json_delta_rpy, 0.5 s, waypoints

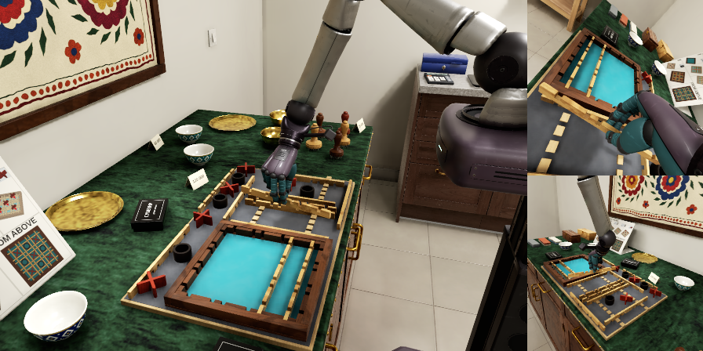R 501 -28 104, 0 0 -100, 23 97 0, 3, tips 15 37 124, 24 55 125, 7 55 125, -10 41 57, -22 41 51. Base. Camera 256 861 643, 28 -84 -46, -95 -32 -1

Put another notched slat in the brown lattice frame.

{"arm": {"position": {"x": -6.5, "y": 62.6, "z": 0.6}, "rotation": {"roll": 0.1, "pitch": -0.5, "yaw": -24.2}, "grip": 0.00, "thumb": {"thumb_x": 2.0, "thumb_y": 16.9, "thumb_z": -6.2}, "index": {"index_x": -1.5, "index_y": -7.4, "index_z": -2.8}, "middle": {"middle_x": -1.0, "middle_y": -8.0, "middle_z": -4.0}, "ring": {"ring_x": -1.0, "ring_y": 0.9, "ring_z": -0.7}, "little": {"little_x": 0.4, "little_y": 0.0, "little_z": -0.2}}, "base": {"forward": 0.0, "left": 0.1, "turn_left": 0.0}}
